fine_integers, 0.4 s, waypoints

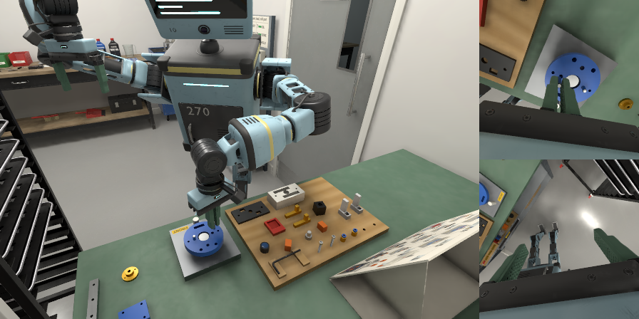R 410 -258 410, 0 0 -100, 0 -100 0, 110. L 543 131 98, 0 0 -100, 79 -61 0, 6. Base. Camera 1008 296 603, -83 -16 -53, -19 98 0
40988,-25793,40982,-31405,-1,-43,11000,54344,13057,9813,28181,13853,-95,642,0,0,0

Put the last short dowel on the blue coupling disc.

40971,-25721,40983,-31404,-3,-42,11000,54536,12671,9184,28151,13827,-59,42,4,4,0
